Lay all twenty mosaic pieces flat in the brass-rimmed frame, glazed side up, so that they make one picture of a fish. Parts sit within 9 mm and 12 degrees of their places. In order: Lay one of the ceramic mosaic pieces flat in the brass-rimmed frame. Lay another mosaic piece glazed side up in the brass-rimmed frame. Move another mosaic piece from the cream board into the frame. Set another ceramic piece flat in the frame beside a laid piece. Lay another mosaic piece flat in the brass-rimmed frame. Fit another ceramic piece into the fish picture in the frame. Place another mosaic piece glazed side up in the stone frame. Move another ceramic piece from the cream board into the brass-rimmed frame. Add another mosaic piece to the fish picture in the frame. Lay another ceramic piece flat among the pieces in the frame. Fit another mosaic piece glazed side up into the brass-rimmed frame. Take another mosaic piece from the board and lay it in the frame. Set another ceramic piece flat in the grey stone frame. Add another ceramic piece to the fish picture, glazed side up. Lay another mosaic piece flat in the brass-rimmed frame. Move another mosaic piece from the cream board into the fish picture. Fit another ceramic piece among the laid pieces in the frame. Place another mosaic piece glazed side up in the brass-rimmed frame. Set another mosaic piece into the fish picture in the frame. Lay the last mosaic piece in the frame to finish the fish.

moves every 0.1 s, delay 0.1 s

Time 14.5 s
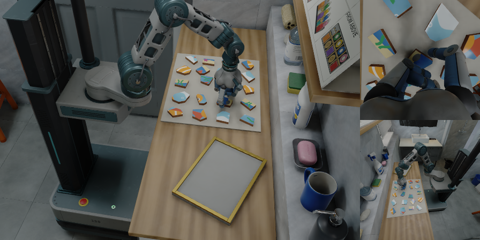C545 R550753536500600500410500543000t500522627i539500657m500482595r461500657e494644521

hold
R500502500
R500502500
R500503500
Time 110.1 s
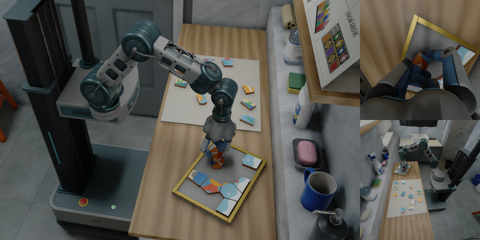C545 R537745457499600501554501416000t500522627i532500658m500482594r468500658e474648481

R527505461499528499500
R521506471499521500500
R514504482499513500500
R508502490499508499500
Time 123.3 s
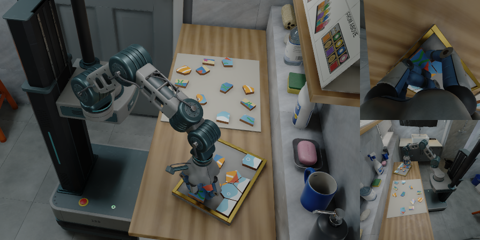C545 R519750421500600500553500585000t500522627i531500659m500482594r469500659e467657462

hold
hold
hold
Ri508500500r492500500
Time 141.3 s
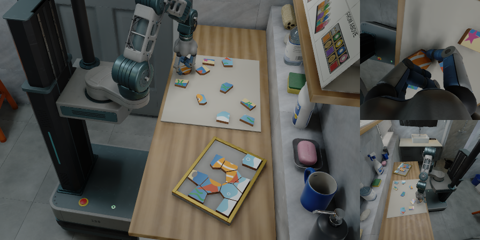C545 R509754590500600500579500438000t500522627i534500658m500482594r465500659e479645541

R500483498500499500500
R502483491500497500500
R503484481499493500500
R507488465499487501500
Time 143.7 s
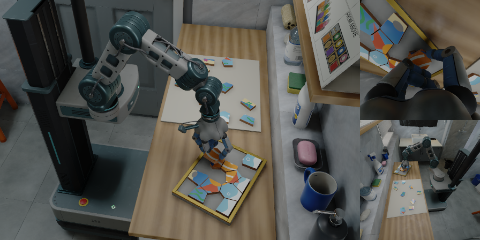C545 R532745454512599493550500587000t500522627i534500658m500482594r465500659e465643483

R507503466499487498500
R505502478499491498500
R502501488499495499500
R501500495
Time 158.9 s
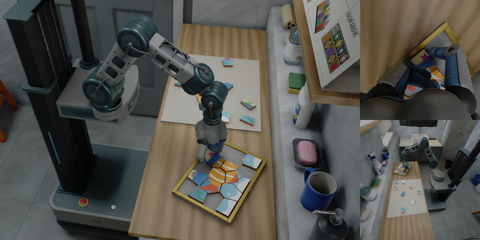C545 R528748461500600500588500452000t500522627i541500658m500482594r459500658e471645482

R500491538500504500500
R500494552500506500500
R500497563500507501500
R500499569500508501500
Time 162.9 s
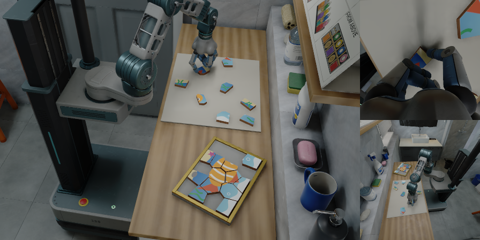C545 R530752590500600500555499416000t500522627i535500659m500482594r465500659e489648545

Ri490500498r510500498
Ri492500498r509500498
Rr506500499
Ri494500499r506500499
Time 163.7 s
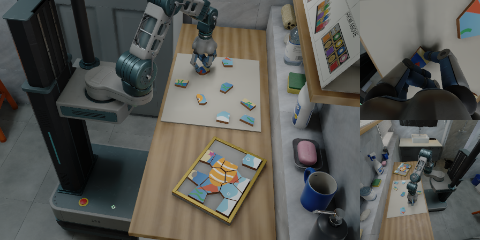C545 R530752590500600500555500416000t500522627i526500659m500482594r474500659e489648545

R500500500
R500497500
R500494500
R500490499
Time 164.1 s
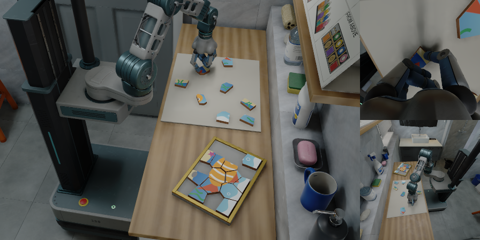C545 R530751590500600500555499416000t500522627i525500659m500482594r474500659e489648545

R500487498500499500500
R500487490500496501500
R500488480500492501500
R499491463500486500500
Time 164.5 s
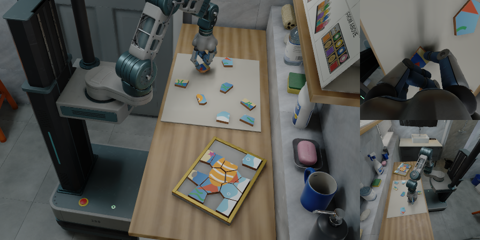C545 R530746587500600500558500418000t500522627i525500659m500482594r474500659e487646542

R498493449500479500500
R498496437500475500500
R498499432500473500500
R497500430500472500500
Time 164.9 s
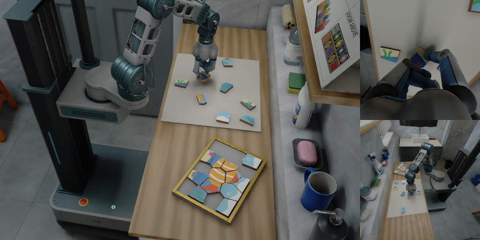C545 R529744565500600500580500440000t500522627i525500659m500482594r474500659e482642528

R497500430499471500500
R498500429499471500500
R498500430499471500500
R498500429499471501500
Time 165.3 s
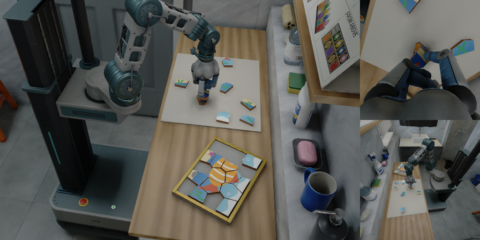C545 R527744535501600500597499477000t500522627i525500659m500482594r474500659e473639512

R498500430499471501500
R498500430500471500500e486503471
R497499429500471500500
R497499429499471500500
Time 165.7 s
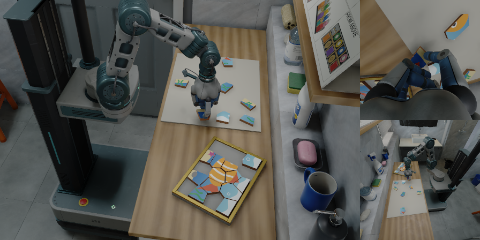C545 R526744506500600501598500519000t500522627i525500659m500482594r474500659e467639500

R498500431499471500500
R498500430499471499500
R497500430500471499500
R498501434500473500500
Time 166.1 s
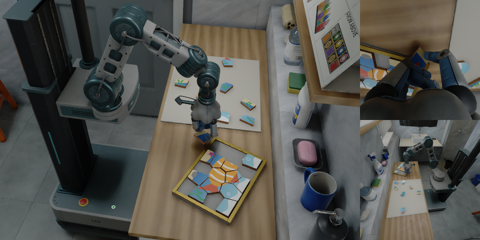C545 R525744476501600501582499557000t500522627i525500659m500482594r474500659e464641490

R499502441499475500500
R499501452499480500500
R499501465499485499500
R500501478499490499500
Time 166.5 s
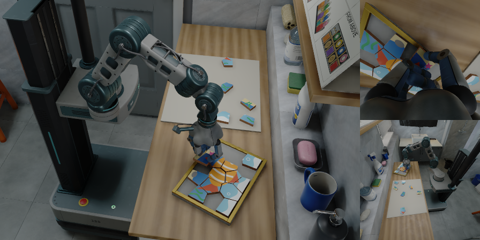C545 R524745453500600501559499580000t500522627i525500659m500482594r474500659e466645479

R500500487499494500500
R500500494
hold
R501499500
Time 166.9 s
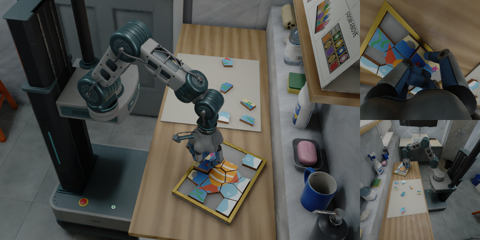C545 R523745447500600501553499585000t500522627i525500659m500482594r474500659e467646476

hold
hold
hold
hold
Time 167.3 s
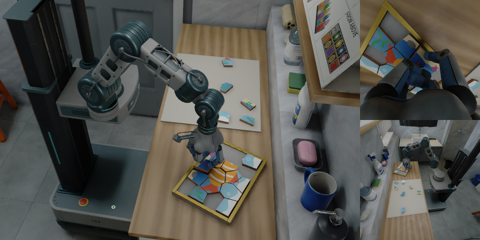C545 R524745447500600500553500585000t500522627i525500659m500482594r474500659e467646476

hold
hold
R500502501
R499505501
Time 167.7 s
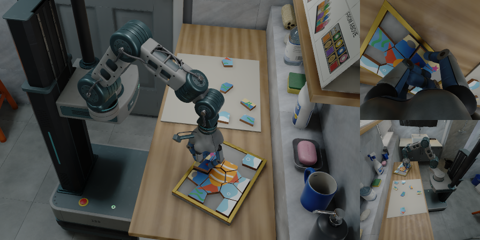C545 R524745448500600500553500585000t500522627i525500659m500482594r474500659e467646477

R499507501
R500507500
R500507500
R500507500
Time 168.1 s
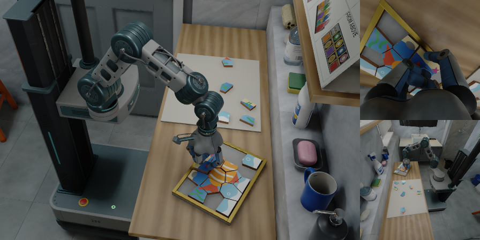C545 R523748448500600500553500585000t500522627i525500659m500482594r474500659e467647476

hold
hold
hold
Ri505500500r495500500
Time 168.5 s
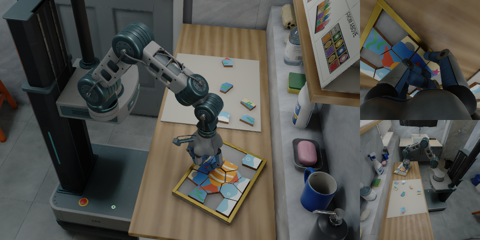C545 R523749448500600500553500585000t500522627i525500659m500482594r474500659e468647476

Ri507500500r493500500
Rr494500499
Ri505500499r495500499
Ri502500499r498500499
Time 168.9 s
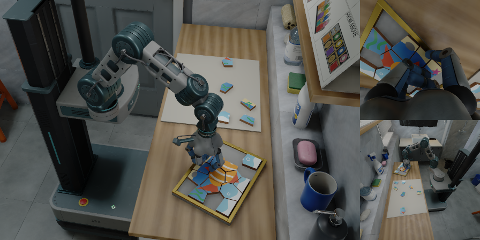C545 R523749448500600500553500585000t500522627i531500659m500482594r469500659e468647476

hold
Ri500500499
hold
hold
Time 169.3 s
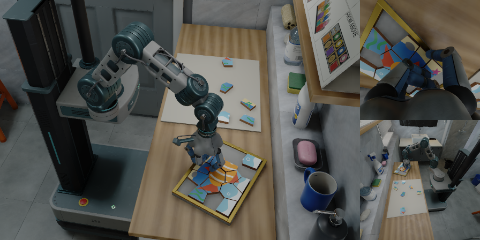C545 R523749448500600500553500585000t500522627i532500658m500482594r467500658e468647476

R500498500
R500496500
R500493501
R501492502500499500500
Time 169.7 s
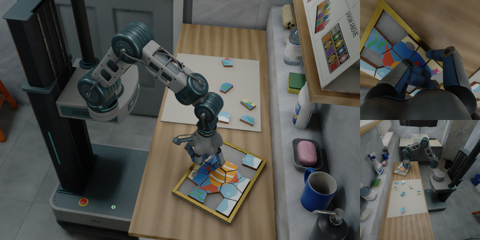C545 R523748448500600500553500585000t500522627i532500658m500482594r467500658e468647476

R506492507500495500500
R511493515500489500500
R521494528500481500500e508502510
R529496538500473500500
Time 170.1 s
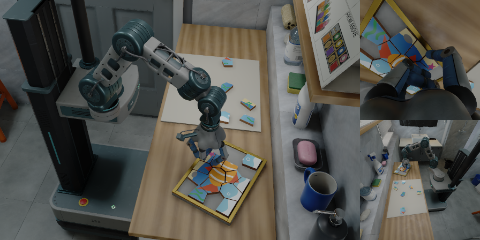C545 R527745452500600500544500590000t500522627i532500658m500482594r467500658e468646478

R535498547500467500500
R539500552500464500500
R540500554500462500500
R540500554500462500500
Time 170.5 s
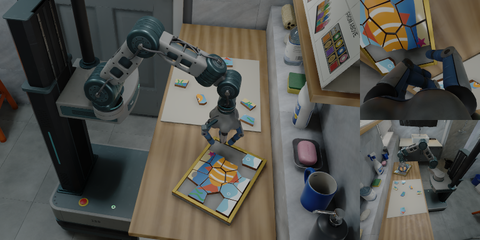C545 R542744472500600500496500600000t500522627i532500658m500482594r467500658e477648485

R540501553500462499500
R539502552500463499500
R537504549500465500500
R534505545500468500500
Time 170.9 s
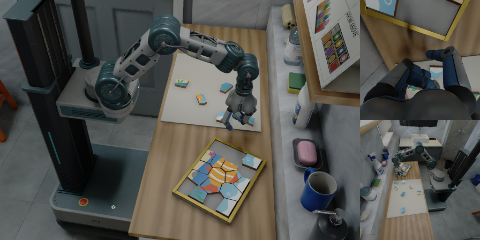C545 R559745494500600500445500583000t500522627i532500658m500482594r467500658e490652495

R528506537500474499500e523516519
R520506527500481499500
R513504517500488499500
R508503510500493499500
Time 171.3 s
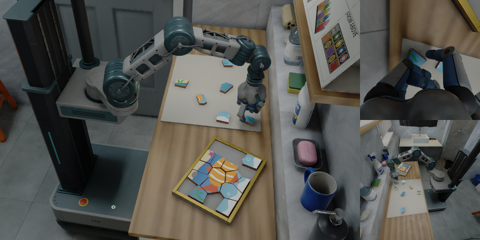C545 R570747508500600500419500559000t500522627i532500658m500482594r467500658e501658503

R504501505
R501500501500499500500
R500500500
hold
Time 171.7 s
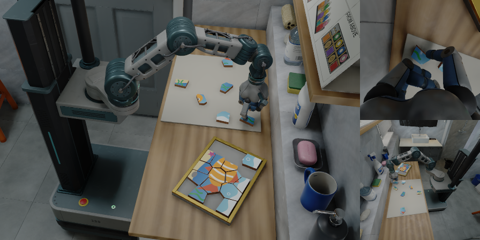C545 R571747510500600500417500555000t500522627i532500658m500482594r467500658e503660505

hold
hold
hold
R500507500
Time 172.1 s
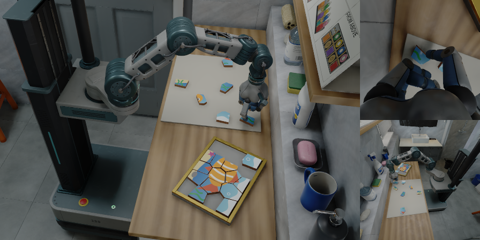C545 R571748510500600500417500556000t500522627i532500658m500482594r467500658e503660505

R500515500
R500518500
R500514500
R499508500
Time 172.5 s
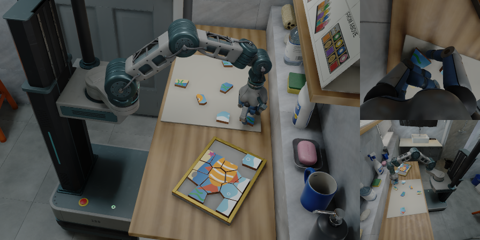C545 R571753510500600500417500556000t500522627i532500658m500482594r467500658e504661505

hold
R500500500
hold
Ri494500500r507500500
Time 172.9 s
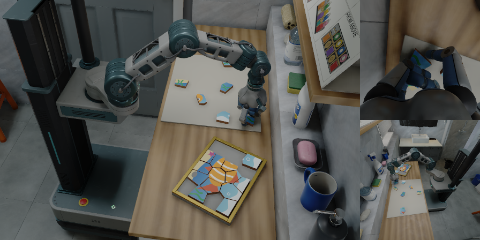C545 R571755510500600500417500556000t500522627i532500658m500482594r467500658e504662505

hold
Ri493500500r507500500
Ri494500500r506500500
hold
